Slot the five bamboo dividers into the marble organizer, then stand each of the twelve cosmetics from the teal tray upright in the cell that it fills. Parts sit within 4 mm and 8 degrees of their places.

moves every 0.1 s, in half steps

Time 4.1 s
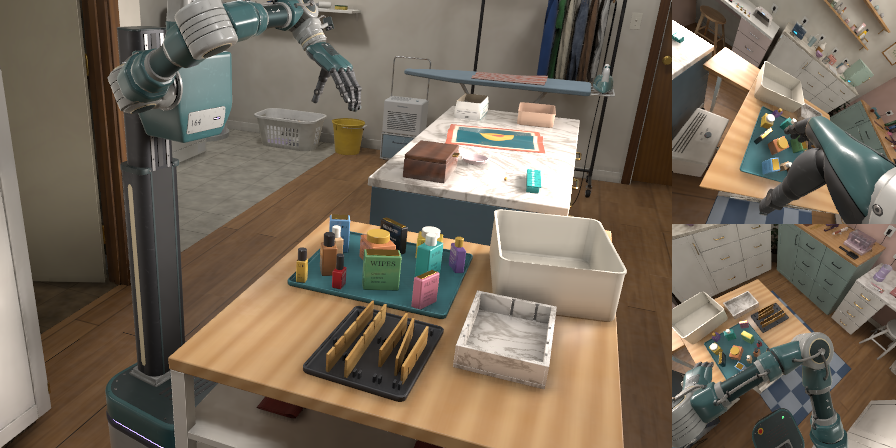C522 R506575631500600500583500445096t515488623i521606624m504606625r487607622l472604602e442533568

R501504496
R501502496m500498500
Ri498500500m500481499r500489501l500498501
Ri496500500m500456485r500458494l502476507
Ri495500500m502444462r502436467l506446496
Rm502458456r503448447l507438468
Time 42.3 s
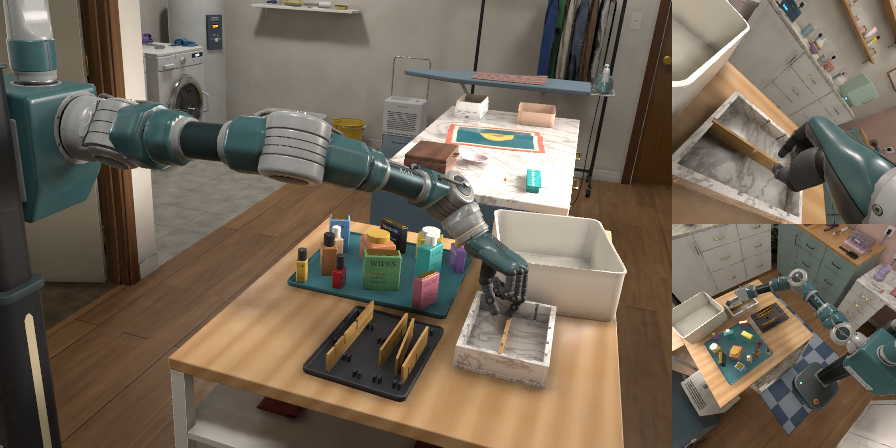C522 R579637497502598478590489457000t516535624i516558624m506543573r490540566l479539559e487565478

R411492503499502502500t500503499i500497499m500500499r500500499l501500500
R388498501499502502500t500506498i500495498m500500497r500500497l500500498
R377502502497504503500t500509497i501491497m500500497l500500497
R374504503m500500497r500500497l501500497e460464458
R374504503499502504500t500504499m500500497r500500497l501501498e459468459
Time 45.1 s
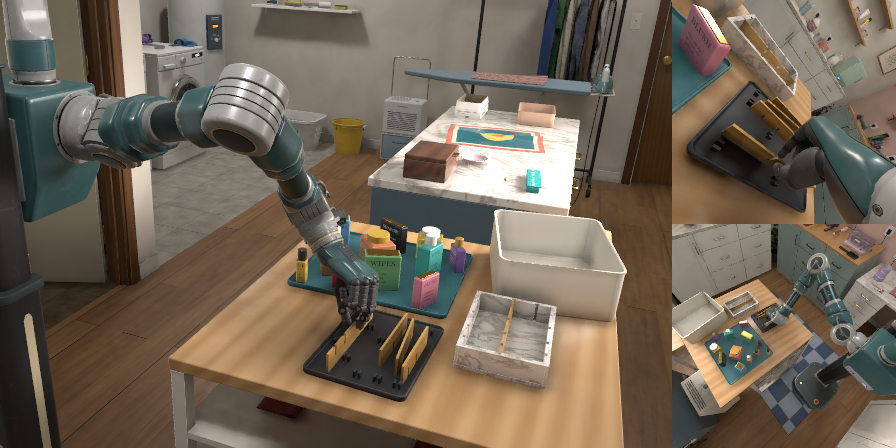C522 R516646497497597475588491453001t515535624i516559625m506543574r490540566l479539559e472548462

Rt500505500i501495500
R497502500
Rt500505500i501495500
R499500502t500501500i500498500
R499490502t500505498i500494498m500500499r500500499l500500499
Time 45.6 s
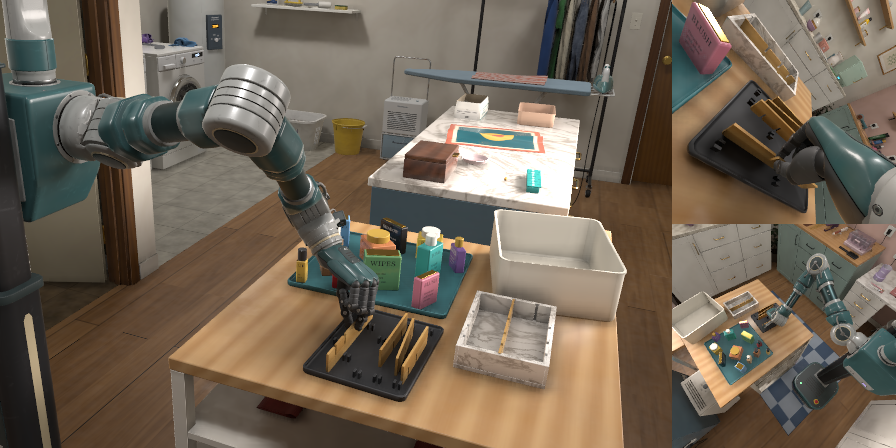C522 R516647497497597475588491453000t515539625i517555626m506543574r490540566l479539559e472548462

R500476500t501509496i502490496m500500497r500500497l500500497
R507454501t501512495i502489495l501500497e473486479
R520440501t501511496m500500497r500500497
R551446499t501511496i501489496m500500497r500500497l501501498
R584464498m500500497l501501498
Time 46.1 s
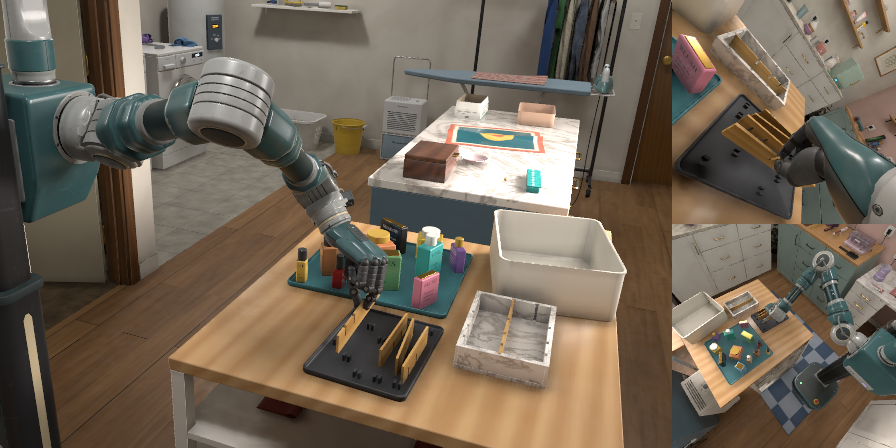C522 R521635497497597475588491453000t515540624i516554625m506543570r490540562l479540556e468545459

R609484499498498499500m500500497r500500497l500500498
R622496499m500500497r500500497l500500498
R626500500
R626500500500500497500m500500497r500501497l500501498
R626500497
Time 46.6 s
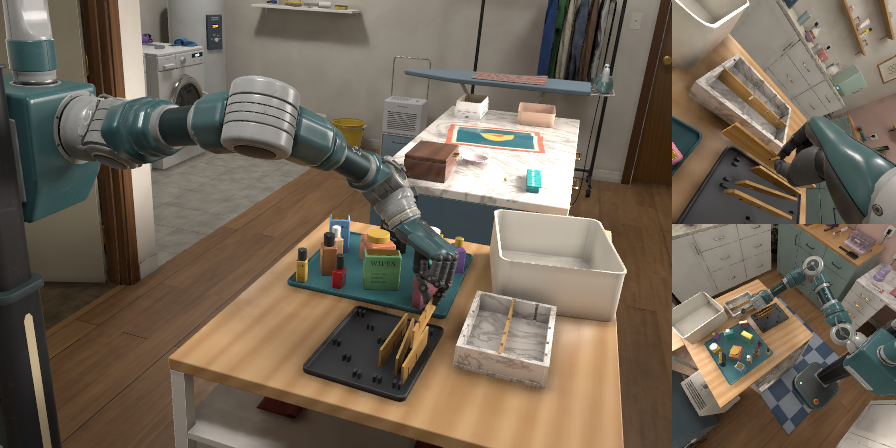C522 R552633497497597474588491454000t515540624i516554625m506544566r490540559l479540553e478552467

R626500497498498496500
R626500497m500501498r500501499l500501499
R625500499500498494500
R615500498
R599502498r499501499
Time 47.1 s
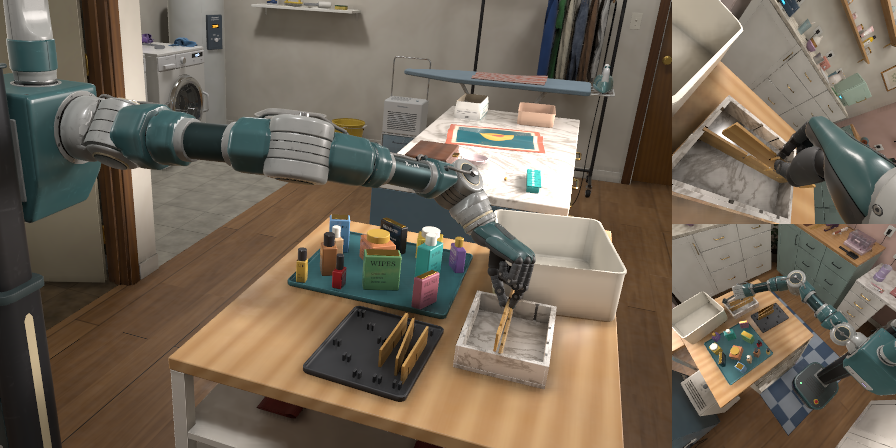C522 R585633496498597474588489454000t515540624i516554625m506545563r490542557l478542551e490567483

R565506498
R533510499
R510504498
hold
hold
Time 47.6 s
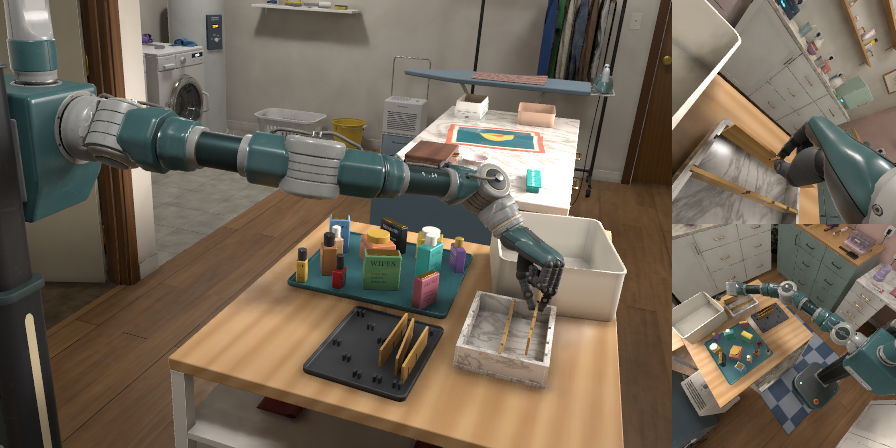C522 R595634496499597474588488455000t515540624i516554625m506545563r490542556l478542551e494575493

hold
hold
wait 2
R493498499
hold
hold
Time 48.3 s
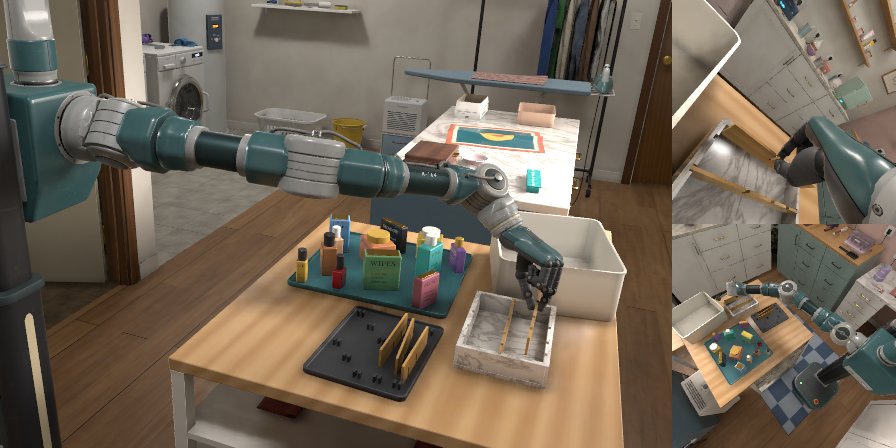C522 R595634496500597474588488455000t515540624i516554625m506545563r490542556l478542551e494575493

hold
R496504502494496500500
R497508503489494501500
R497510503
R497508500494498500500
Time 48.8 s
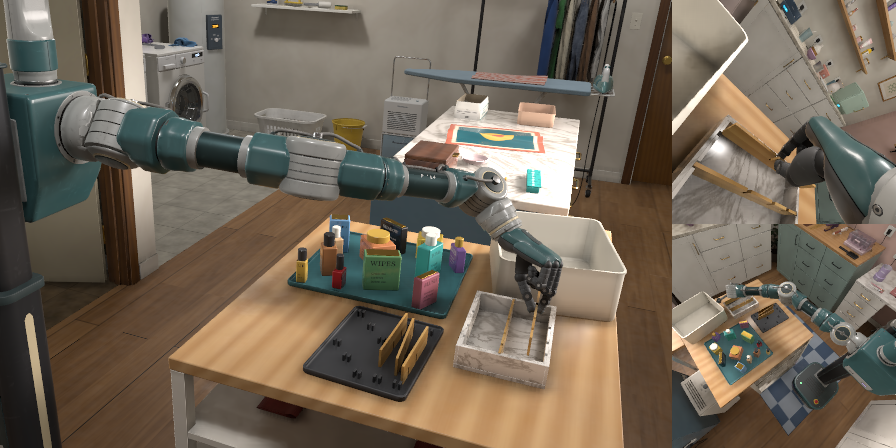C522 R595635497500595469590486458000t515540624i516554625m506545563r490542556l478542551e494576494

R496506499
R496508499500500500500
R496512499
R496516499
hold
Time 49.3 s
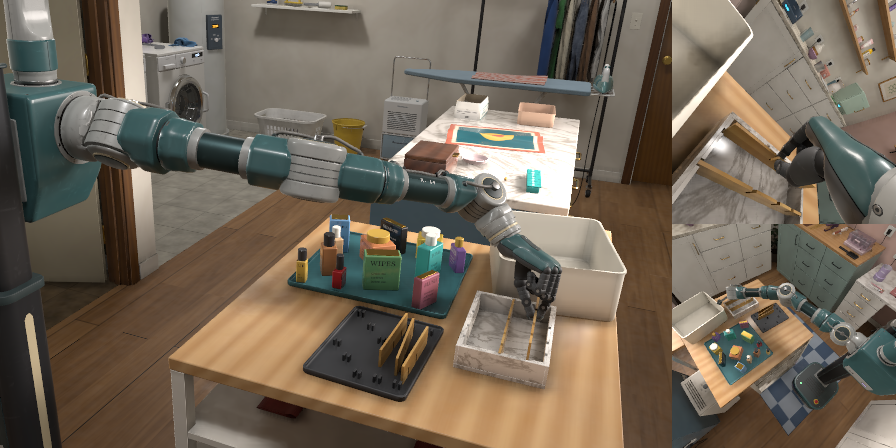C522 R595639497500595468590486458000t515540624i516554625m506545563r490542556l478542551e494577495

hold
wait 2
R496500499
R496502499
R494508500501500498500
R494510500
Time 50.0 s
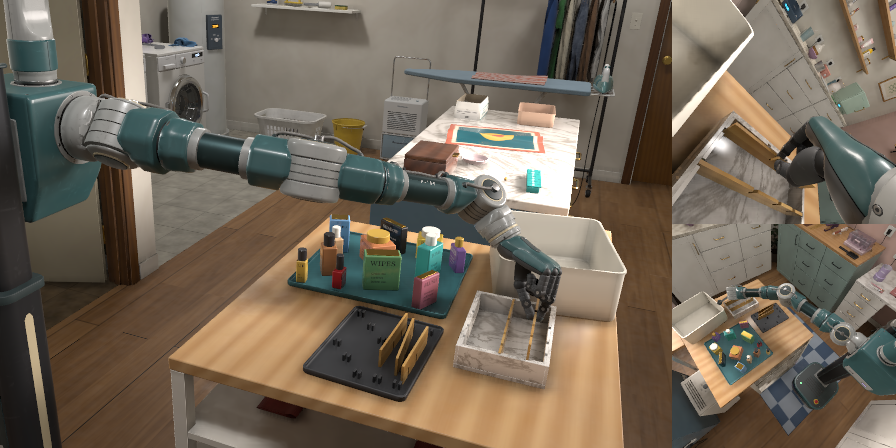C522 R595639497500595469590486458000t515540624i516554625m506545563r490542556l478542551e494578495

R496512499
R497512497
R496512499
R496510499
R496510499
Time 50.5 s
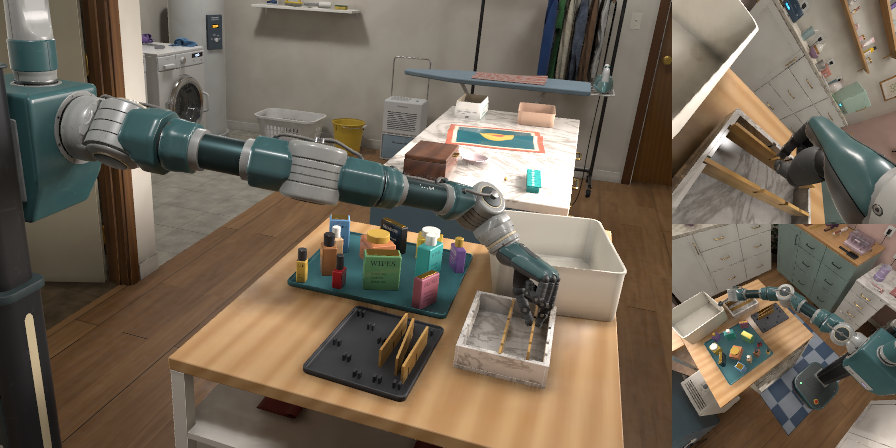C522 R595642497500595469590486458000t515540624i516554625m506545563r490542556l478542551e494579496

R496512499
R494512500
R496512499
R496510499
R496510499
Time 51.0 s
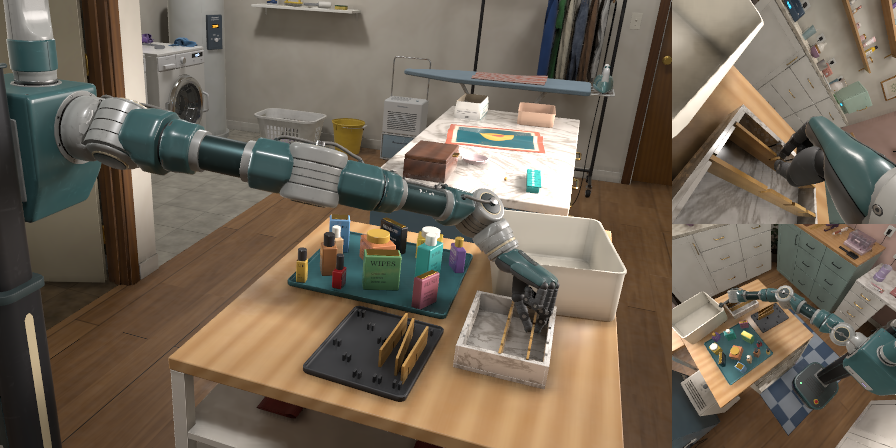C522 R595646496500595469590486458000t515540624i516554625m506545563r490542556l478542551e494580497

R496510499
R496510499t502510497r500501499
R496500499
hold
hold
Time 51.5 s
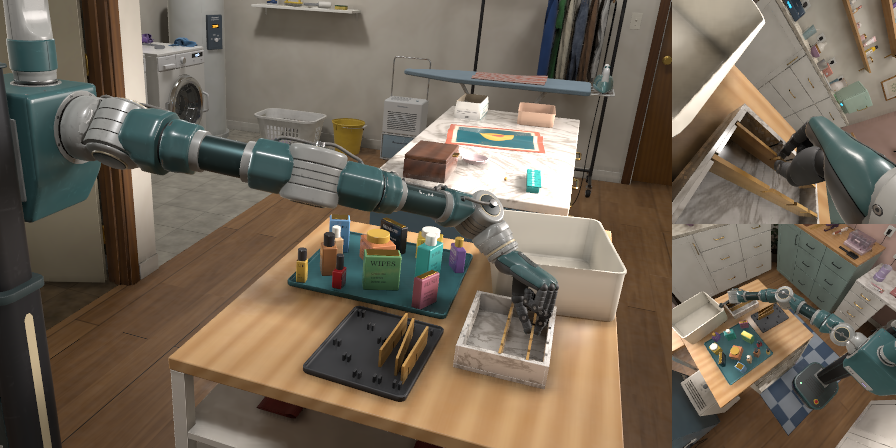C522 R595646496500595469590486458000t515539624i516553625m506545563r490543556l478542551e495581498

hold
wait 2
Rt501506498i501494498
Rt500501500i500499500
Rt500499500i500501500
Rt500498500i500501500
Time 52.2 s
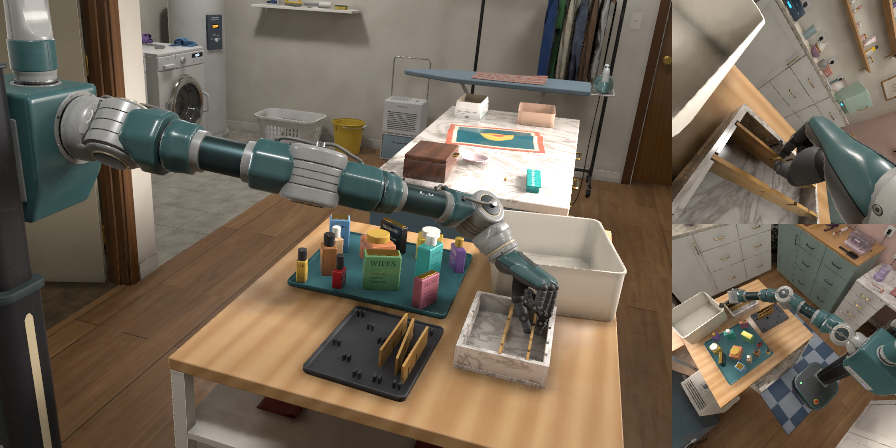C522 R595646496500595469590486458000t515538624i516555626m506545563r490543556l478542551e494581498

Rt500498500i500502500
Rt500497500i499503500
Rt500495500i499505500m500499503r500499502l500499501
Rt500497500m500497504r500498506l500500503
Rm500499507r500499505l500499504
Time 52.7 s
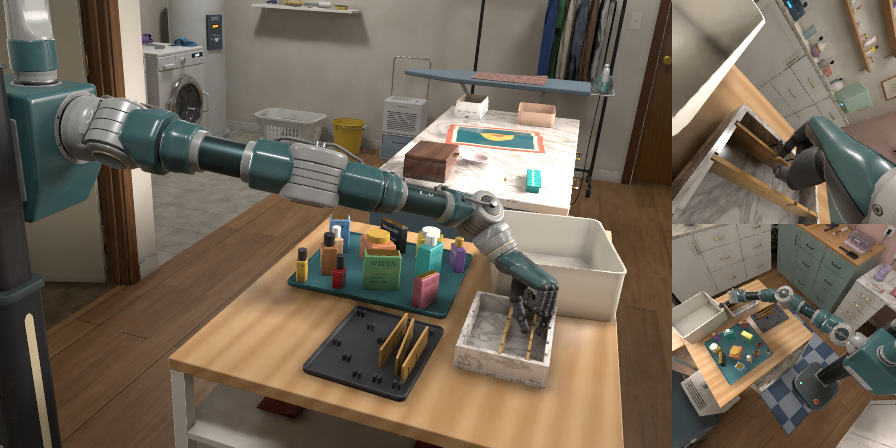C522 R595646496500595469590486458002t515533624i516559626m506543565r490542558l478541552e494581498

Ri500502500m500500504r500499503l501497504
R494494500m500500503r500498504l501498505
R494484500t500499500m500500502
R496474499t500501500i500499500m500500502
R494466498m500500502r500500502l500500501
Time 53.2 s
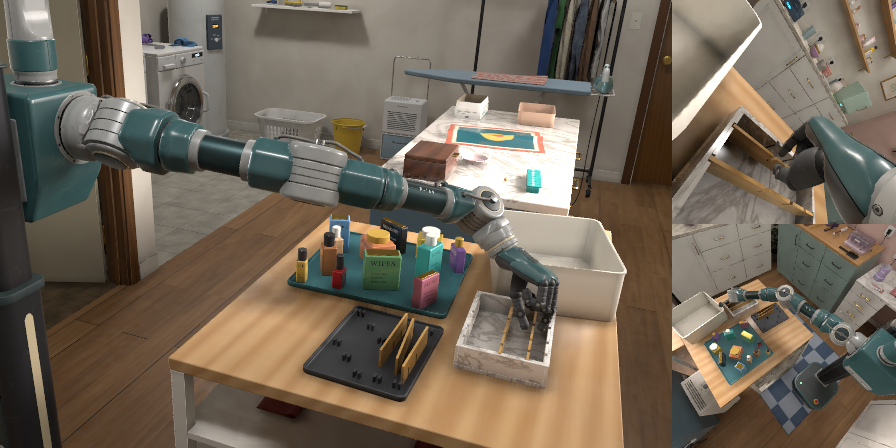C522 R595643497500595469590486458003t515533624i516561626m507543571r490539564l479539559e494579496

R483468496m500500502l500500501
R461478493m500500502r500501501
R437490488503502500500r500501501
R411498484504502501500m500501502
R394500483504502501500
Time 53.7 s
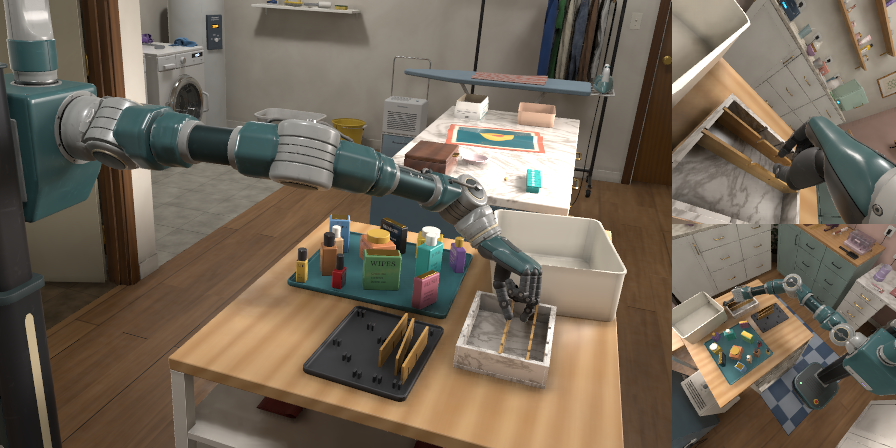C522 R584639494500595470589486457002t515534624i516560626m507543574r490540566l478539560e490567483

R385502480505502504500
R382502481505504504500
R382502481505504504500
R389504481506504502500e454450455
R404510483
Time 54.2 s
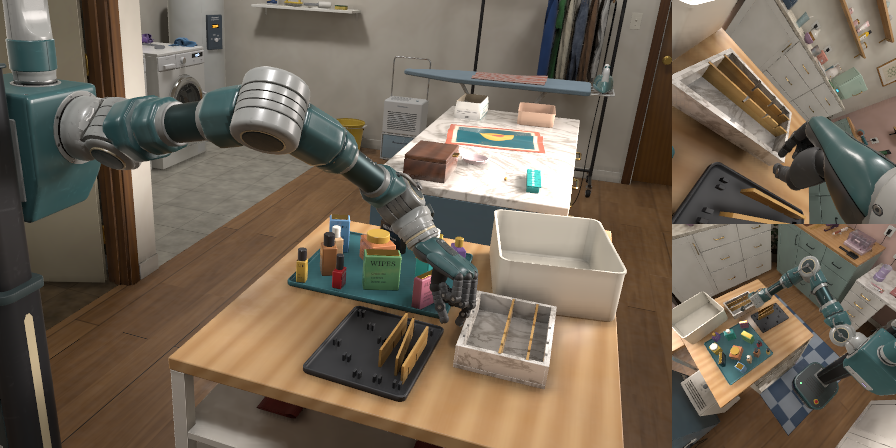C522 R554639489499596473588489455002t515534624i516560626m507544575r490540566l478539560e478548469

R427516487503502503500
R454518492
R477516499
R492510501
hold
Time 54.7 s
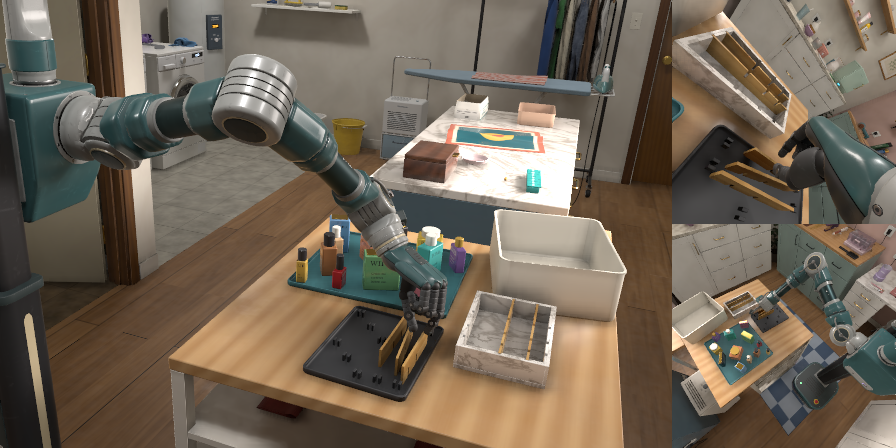C522 R544642487498597475588490454002t515534624i516560626m507544575r490540566l478539560e475545466

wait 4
R499502502
R500502503
hold
hold
hold
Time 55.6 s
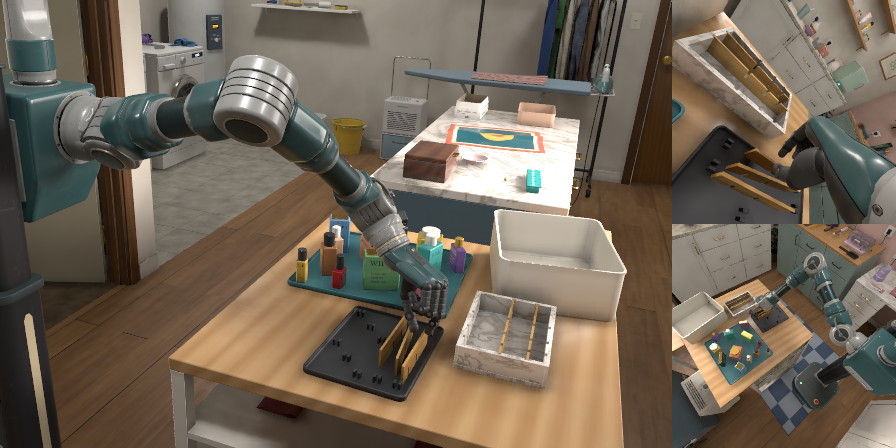C522 R544642488497597475588490454002t515534624i516560626m507544575r490540566l478539560e475545466

Re497508492
R498502499e493518484
Re490528475
R496502499e490530475
Re488534474
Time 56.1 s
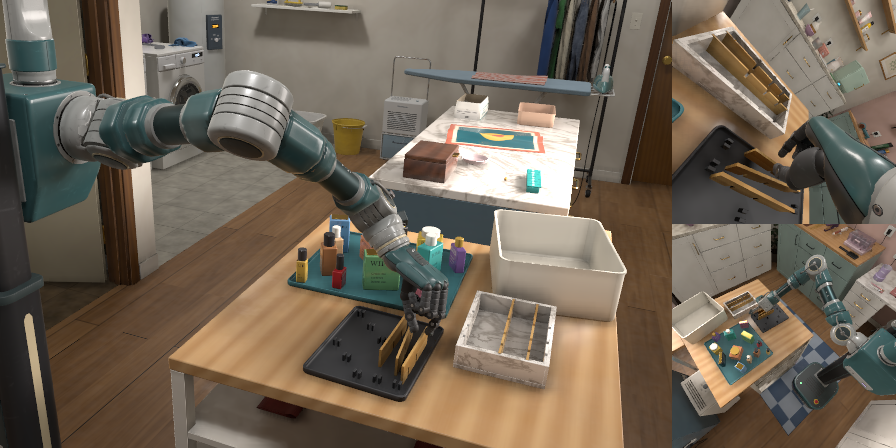C522 R544642487497597475588490454002t515534624i516560626m507544575r490540566l478539560e473551462

R497502500e490534478
Re492532482
Re490534481
R497502500502500501500
hold
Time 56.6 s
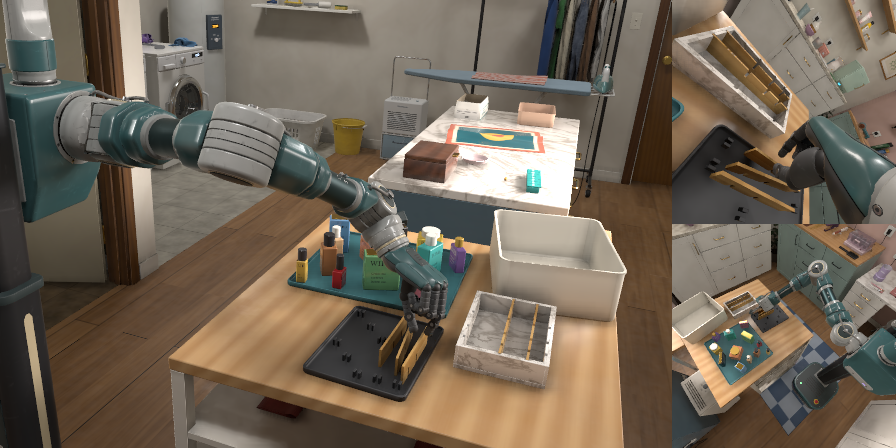C522 R544642487497597475588491454002t515534624i516560626m507544575r490540566l478539560e471559457

hold
hold
R503508500
R506516500
R504524498
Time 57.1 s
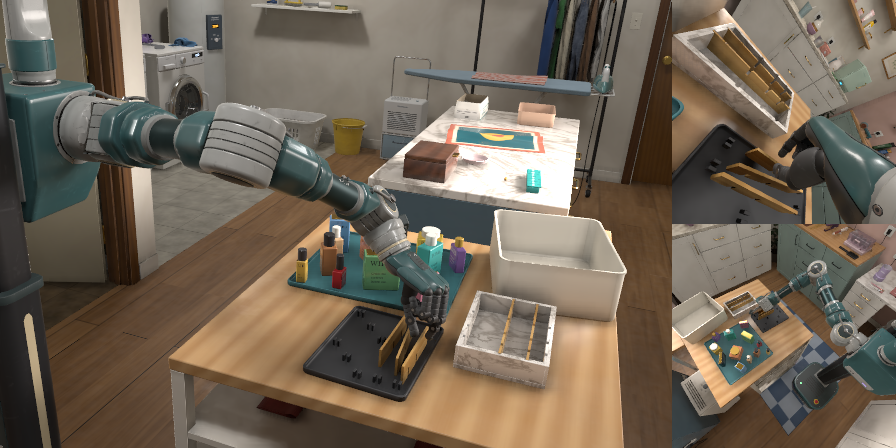C522 R545644487497597475588491454002t515534624i516560626m507544575r490540566l478539560e471559458

R501526498
R499518502
R497508503t500502500i500498500
R496502502t501504499i501495499m500500499
R496502502t500502500i500497500m499500500
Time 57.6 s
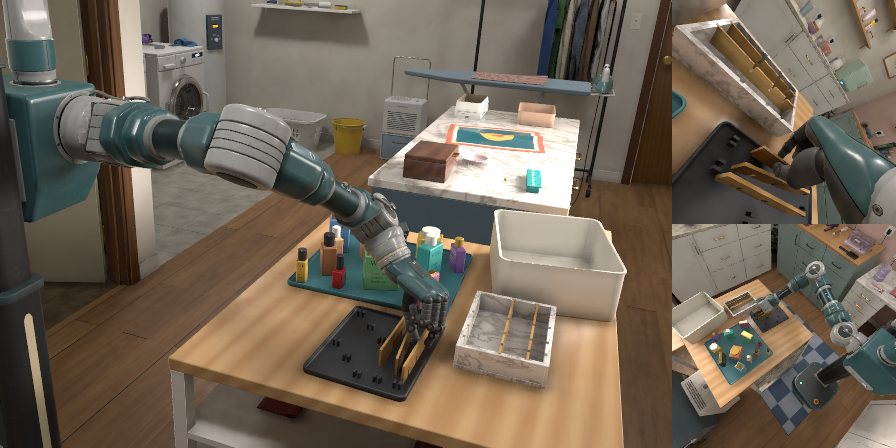C522 R545647487497597475588491454000t515537624i516557625m507544574r490540566l478539560e473560459

R496500502t500504500i500495500
Ri500496500
Rt500504500i501494499
Rt500501499i500497499
Rt501506498i501494498m501500499r500500499l501500499
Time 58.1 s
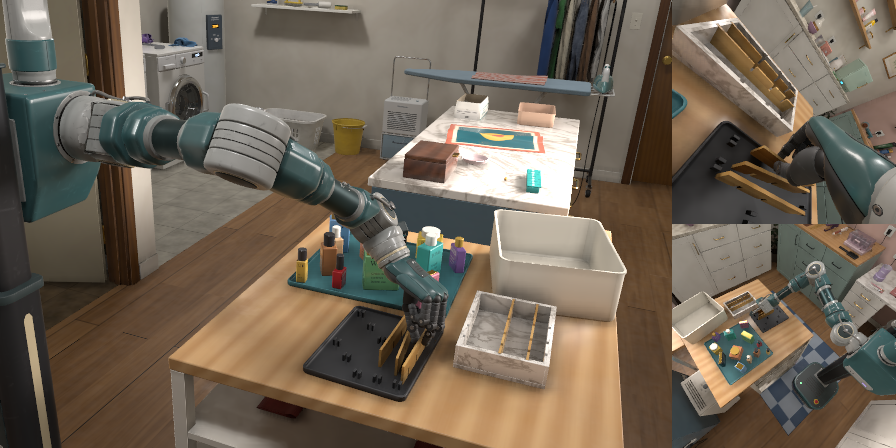C522 R544647487497597475588491454000t515538624i516554626m506544574r490540566l478539560e473560459

Rt501510496i502490496m501500497r500500497l501500497
Rt501512496i502489496
Rm500500497r500500497
R497490500m500500497r500500497l501500497
R499476502m500500497
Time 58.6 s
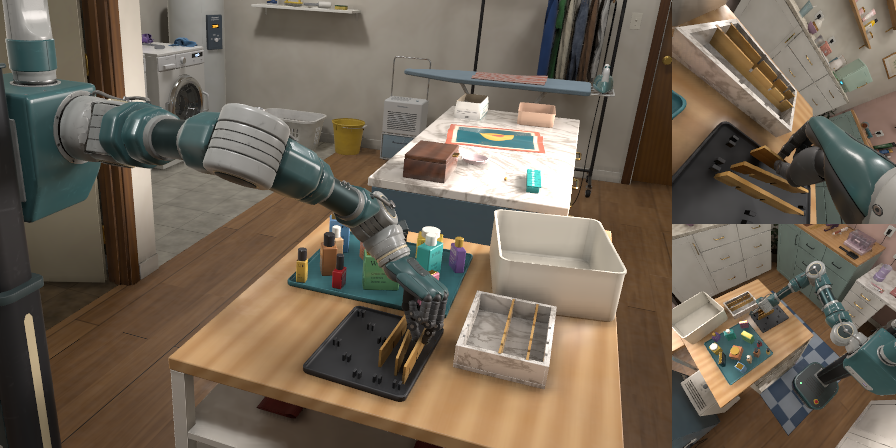C522 R544646487497597475588491454000t515539624i517553625m506544570r490540562l479539556e472559459

R499454502m500500497r500500497e485494487
R503440503500494500500m500500497r500501497l500500498e480492483
R512444508500482500500e479492482
R522462514500466500500m500500497r500501497l500501498
R536482520498450499500
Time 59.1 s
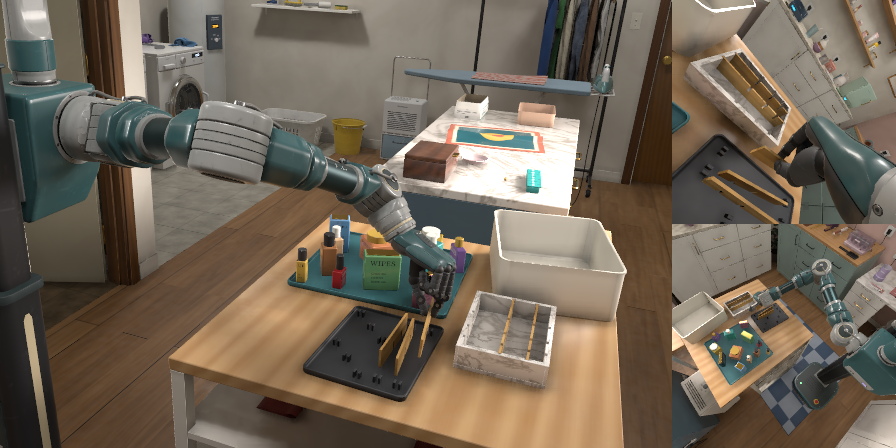C522 R548633489501597475595491469000t515539624i517553625m507544566r490541558l479540553e468557455

R544494522500440497500m500500497r500501498
R549500526500434497500t502511496m500501498l500501499
R549500526501434498500
R547502525501432498500m500501499r499501499
R547502525501434498500e512492513
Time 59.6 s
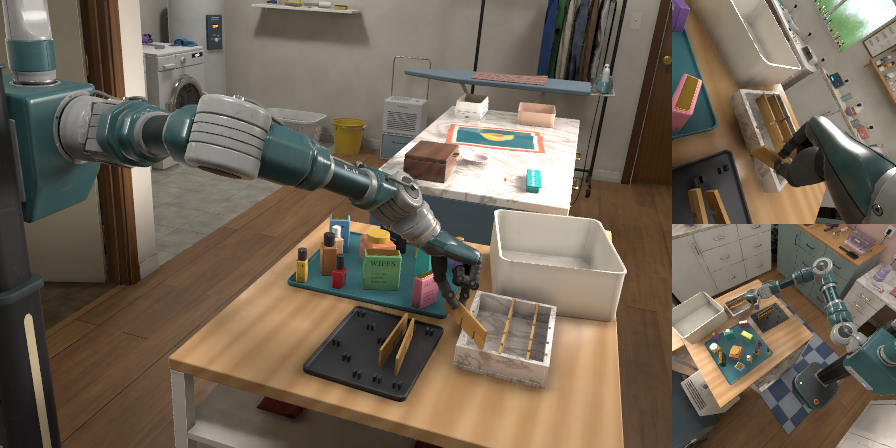C522 R561633496515597480596491527000t515539624i517553626m507545563r490542556l478541551e467555455

R540500521501444498500e518494518
R534500519501454498500
R529500515500460497500
R531502513500460497500
R529502515501458498500
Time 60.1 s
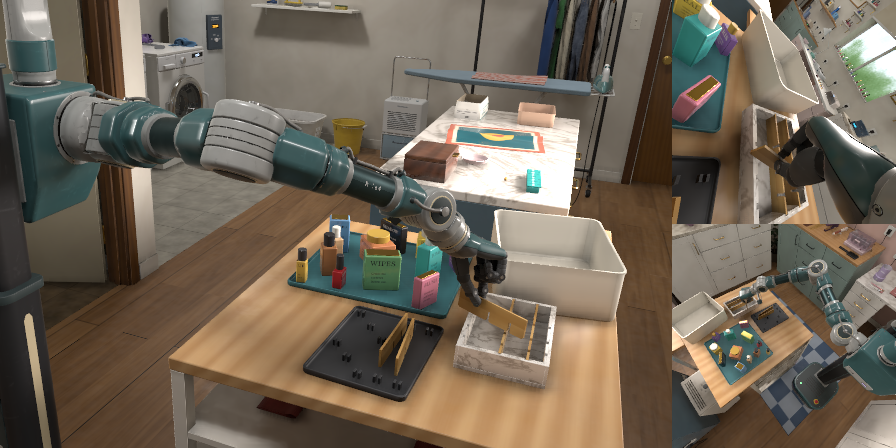C522 R571633500522597488578490562000t515539624i517553626m507545563r490542556l478541551e471558458

R528504516503456500500
R530504518501454498500
R533504520501452498500
R528502519501458498500
R518500513500472500500
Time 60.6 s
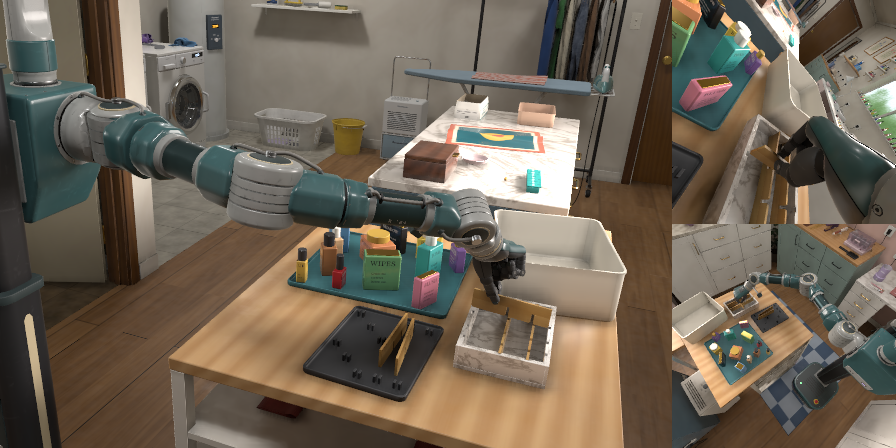C522 R580633505525597499549488587000t515539624i517553626m507545563r490542556l478541551e478576464

R506500505498486499500
hold
hold
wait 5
R496500502
hold
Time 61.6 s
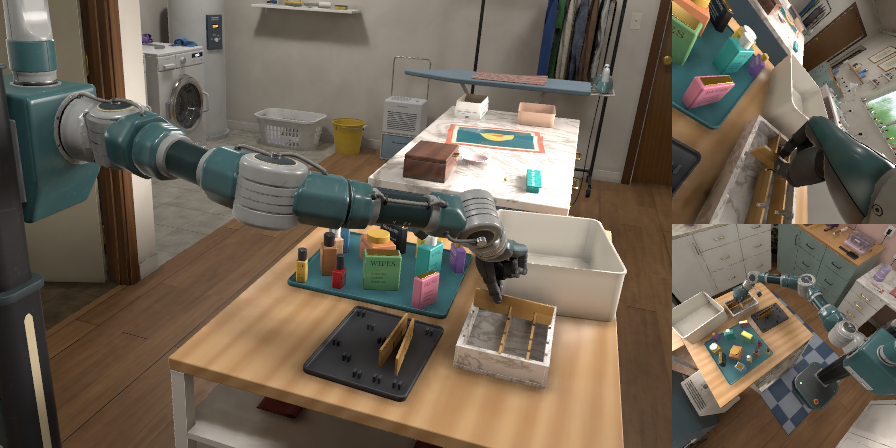C522 R580633505526597500545488588000t515539624i517553626m507545563r490542556l478541551e480577466

hold
hold
R496504502501496496500
R496510502504494493500
R496510502
R497508503500498497500
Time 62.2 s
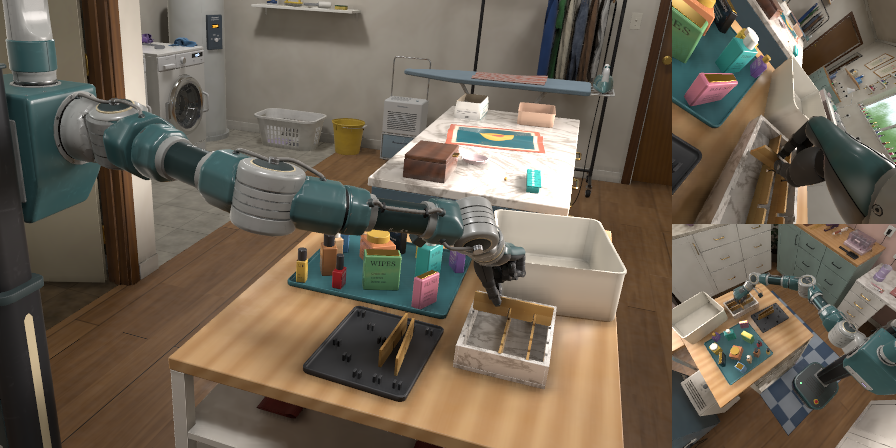C522 R580635505529596502543485589000t515539624i517553626m507545563r490542556l478541551e479578465

R497506503
R496508502
R497514500
R497516500
R499510502
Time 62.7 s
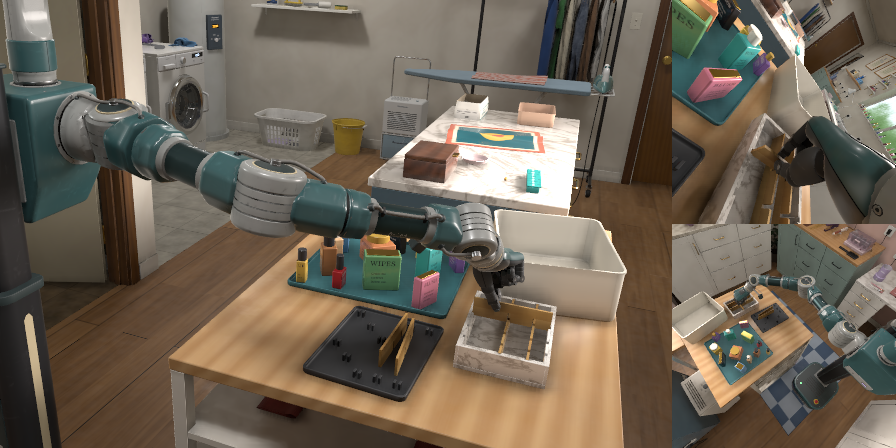C522 R580638505529596502542486589000t515539624i517553626m507545563r490542556l478541551e479579465

hold
hold
hold
R496504502
R496508502501500498500
R497512500
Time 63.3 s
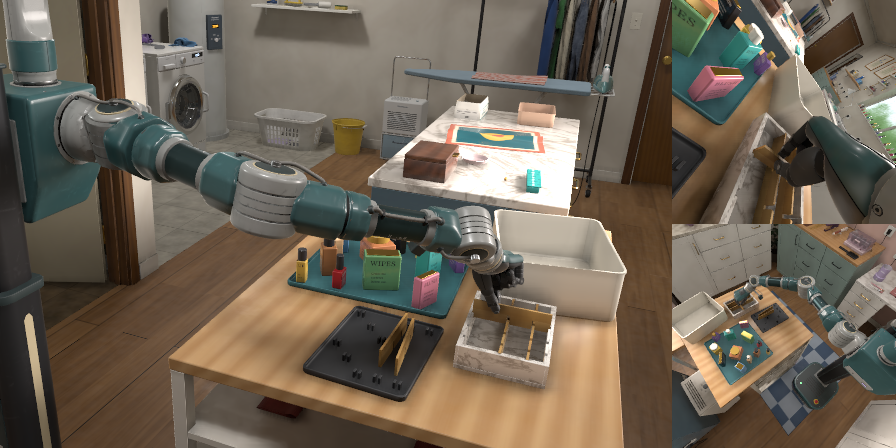C522 R580639505530595502542485589000t515539624i517553626m507545563r490542556l478541551e479580465

R497512500
R497512503
R496512502
R497512500
R497512500
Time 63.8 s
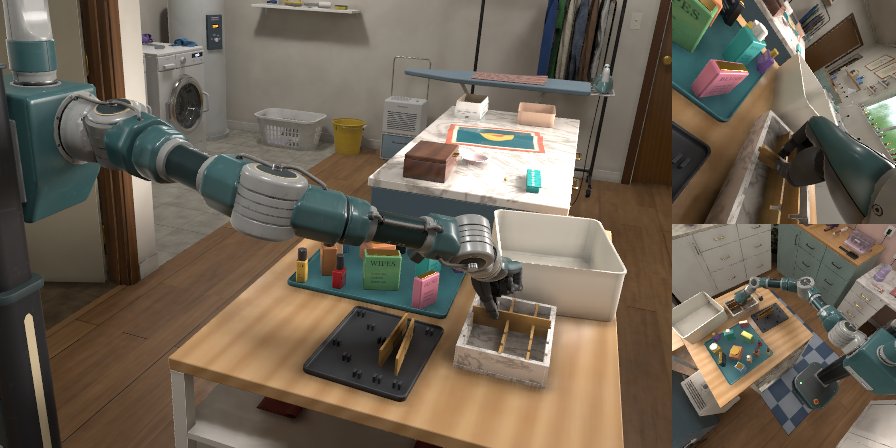C522 R580642505530595502542485589000t515539624i517553626m507545563r490542556l478541551e479581466

R497512500
R497512500
R496512502
R497512503
R496512502
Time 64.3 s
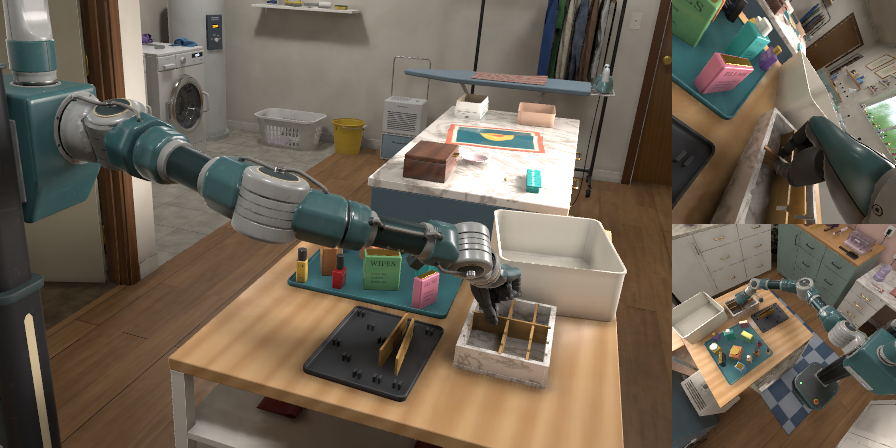C522 R580645505530595502542485589000t515539624i517553626m507545563r490542556l478541551e480582467

R497512500
R497500500
hold
hold
hold
hold
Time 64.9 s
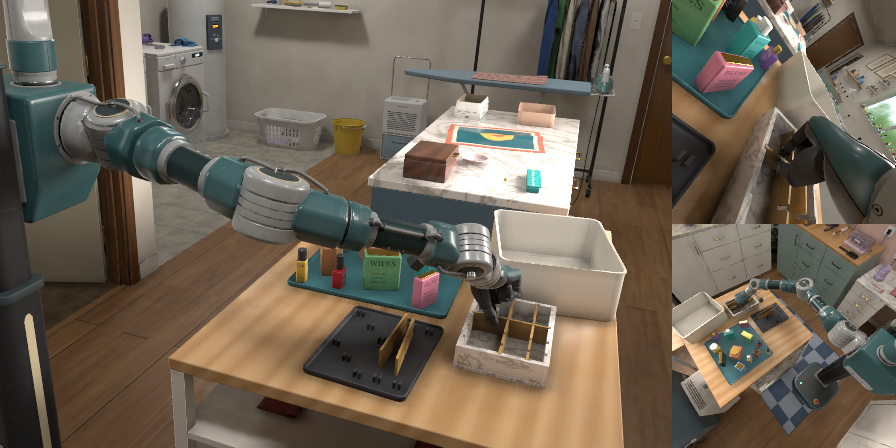C522 R580645505530595502542485589000t515540624i517553626m507545563r490542556l478541551e480582467

hold
Rt502507498i501492497r500501500l500501500
Rt501502499i501497499l500501500
Rt500499500i500501500r500499500l500499500
Rt500499500i500501500r500499500l500499500
Rt500499500i499502500
Rt500498500i499502500
Rt500496500i499505500
Ri500504500
Ri500504500m500498503r500499504l500500503
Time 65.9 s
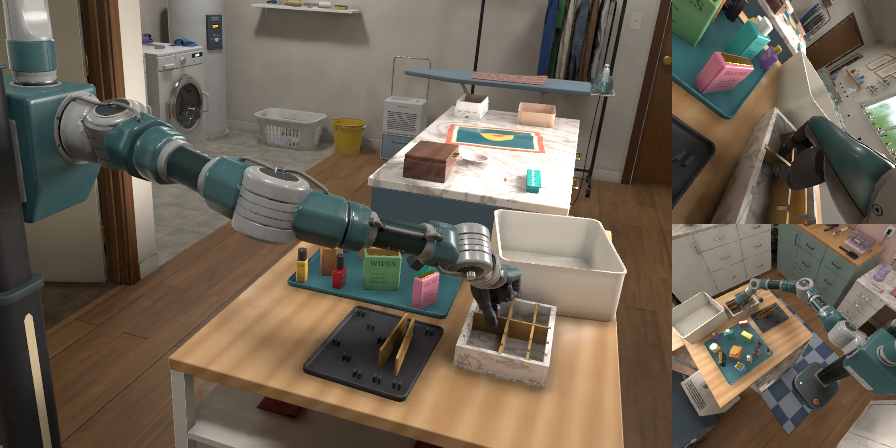C522 R580645505530595502542485589002t515535624i516559626m507545563r490542556l478541551e480582467

Rm500499504r500499503l501499503
R496498502m500499508r500499507l501499506
R496488502m500500505
R497478500i499499500m500500507r500500506l501499505
R496468499500498500500t500503499i500494498m500500504r500500503l501499502
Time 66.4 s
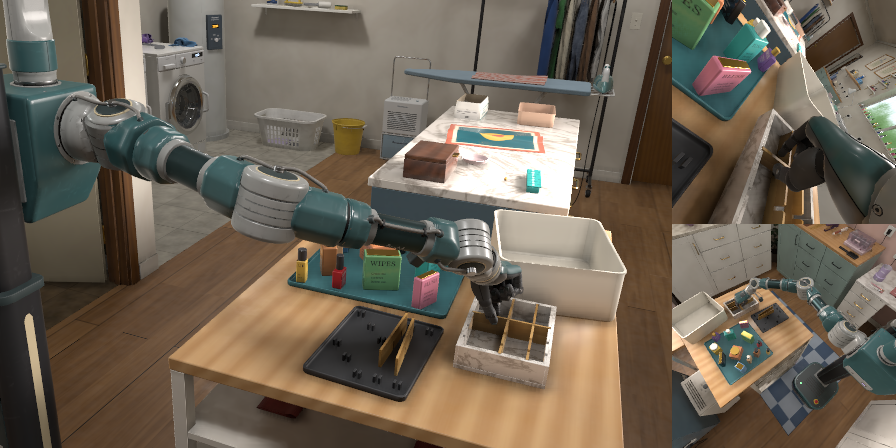C522 R580643505530595502542485589003t515534624i516561626m507543571r490540564l479540558e479581466

R491462498500494500500t500501501i500499500r500500502l500500502
R477472493500482500500t501502500i501496499
R462488489499470502500t501505498i501494498m500500498r500500498l500501498
R446498480499454502500t500499500i500501500m499500501r500500501l501500500
R433500477499442502500i499504501r500500501
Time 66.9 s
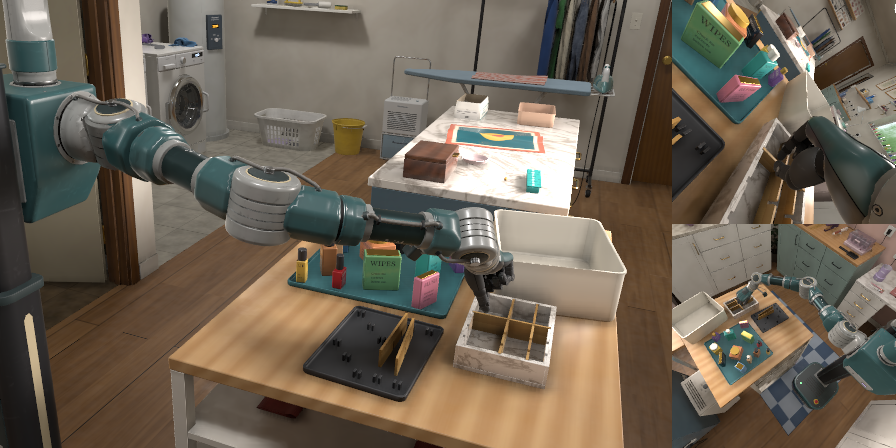C522 R573637503528596508523486596000t516538623i517554624m506543573r490540565l479540558e477582463

R427502474499436502500
R426502473499434502500
R426500473497434503500
R426500476497434503500
R426500476496434502500
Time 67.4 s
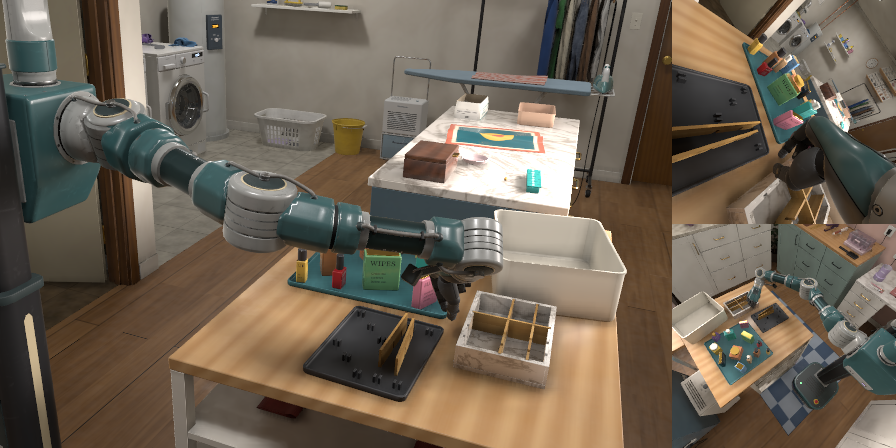C522 R555637496520596520466487593002t515534624i516559625m506544575r490540566l479539560e476583463

R426500476497434500500
R424500475497434500500
R426502476496436502500
R433506480496440502500
R443510483499450502500
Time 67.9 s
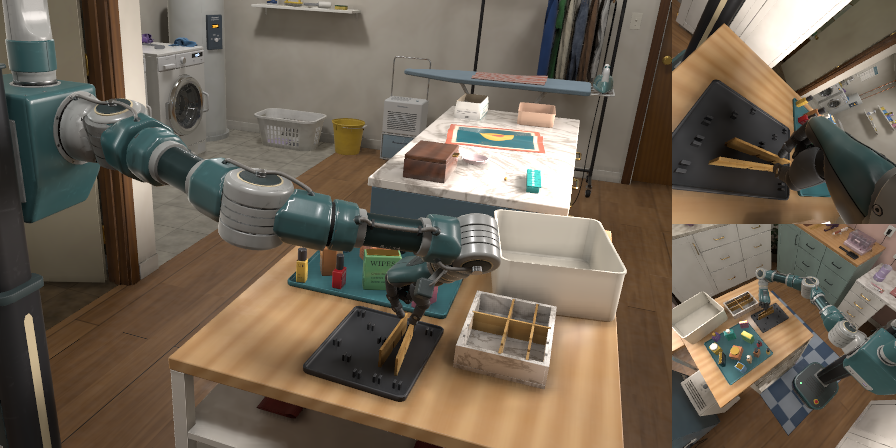C522 R536637489507597525421490561002t515534624i516559625m506544575r490540566l479539560e475581461

R461516490499466502500
R477518493499482502500
R490514499499492502500
hold
hold
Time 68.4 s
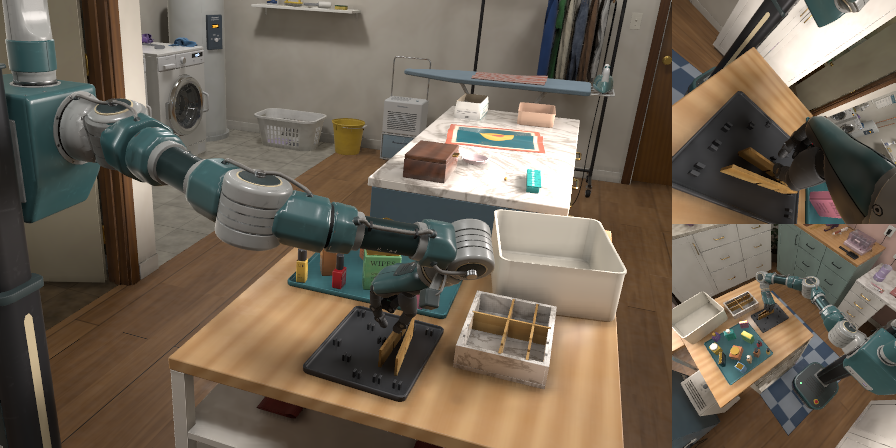C522 R531640487502597526412490546002t515534624i516559625m506544575r490540566l479539560e474582460

R496500502
hold
hold
R499508502498500499500
R496514502
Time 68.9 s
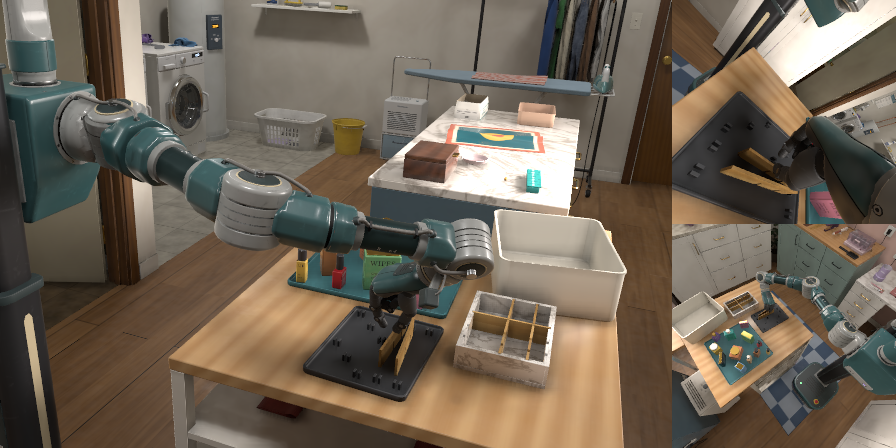C522 R531641487502597525412490547002t515534624i516559625m506544575r490540566l479539560e474582460

R496522502498500499500
R496526502
R497524503
R499514502t500502500i500499500
R500506500t501504499i501496499m500500499r500500499
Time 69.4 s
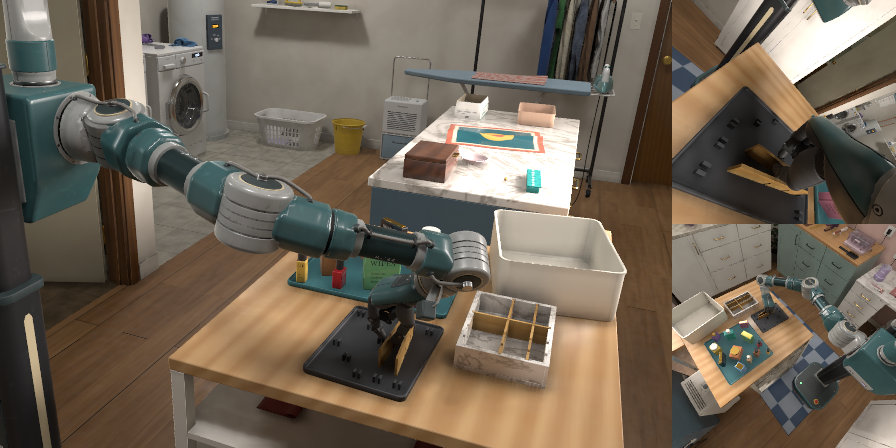C522 R531646487503597525412490547001t515534624i516559625m506544575r490540566l479539560e475583461

R500502500t500502500i500499500r500500499
Rt500504500i500496500r500500499
Rr500500501
Rt500503500i501496500
Rt500501500i500499500
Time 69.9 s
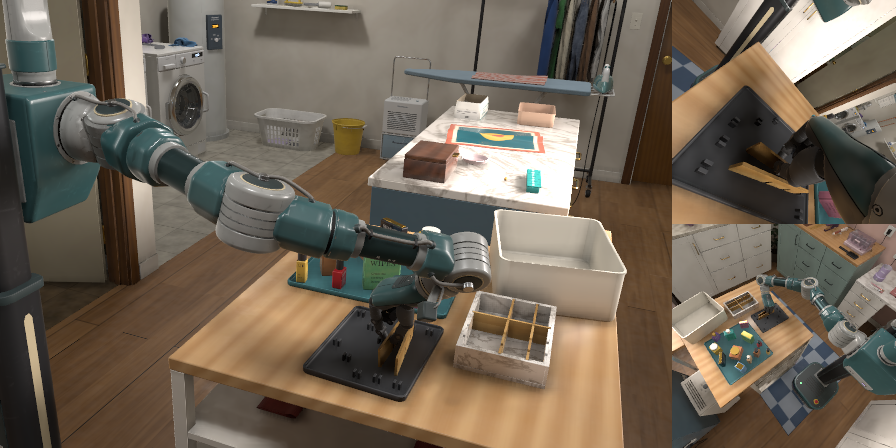C522 R531646487503597525412491547000t515538624i516555626m506544574r490540566l479539560e475583461

Rt501504498i501495498r500500499l500500499
Rt501509497i501491497m501500497r500500497l500500497
Rt501511496i502489496
Ri502490496m500500497r500500497
R499492502i502490496m500500497r500500497l501500498
